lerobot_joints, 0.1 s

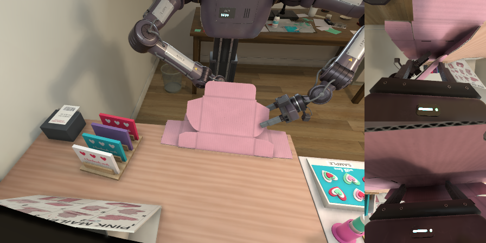R joints 72 24 -131 108 9 -79 118, 457 -50 868, 81 0 -59, 0 100 0, 104. L joints 71 67 -104 105 -24 28 35, 432 133 936, 7 -82 -57, 99 0 12, 70. Torso joints 806. Base. Camera 1036 -110 1498, -70 -9 -71, -11 99 -2
{"right_j1.pos": 71.6, "right_j2.pos": 24.5, "right_j3.pos": -130.9, "right_j4.pos": 108.3, "right_j5.pos": 9.4, "right_j6.pos": -78.5, "right_j7.pos": 117.6, "right_grip.pos": 95, "left_j1.pos": 70.8, "left_j2.pos": 67.1, "left_j3.pos": -104.4, "left_j4.pos": 104.7, "left_j5.pos": -24.5, "left_j6.pos": 27.6, "left_j7.pos": 35.1, "left_grip.pos": 63, "t1.pos": 805.7, "forward.pos": 0.0, "left.pos": 0.0, "turn_left.pos": 0.0}

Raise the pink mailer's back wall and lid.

{"right_j1.pos": 69.9, "right_j2.pos": 25.5, "right_j3.pos": -129.7, "right_j4.pos": 107.4, "right_j5.pos": 8.3, "right_j6.pos": -76.8, "right_j7.pos": 117.0, "right_grip.pos": 95, "left_j1.pos": 72.5, "left_j2.pos": 65.6, "left_j3.pos": -103.0, "left_j4.pos": 102.9, "left_j5.pos": -27.1, "left_j6.pos": 28.9, "left_j7.pos": 38.7, "left_grip.pos": 63, "t1.pos": 804.8, "forward.pos": 0.0, "left.pos": 0.0, "turn_left.pos": 0.0}
